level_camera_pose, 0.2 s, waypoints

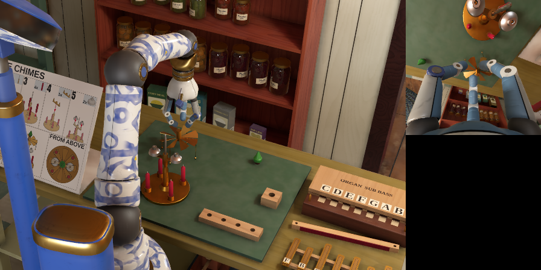R -23 1046 1517, 0 100 -1, -82 0 57, 26, tips 0 -21 146, 18 10 147, -18 10 147. Base. Camera 1246, 2 59 81, 100 -4 0
R494761629500600499418500557026t500500500i500500500m500500500 B500500500

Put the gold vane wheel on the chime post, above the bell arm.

R493768640500600500416500555026i500500499
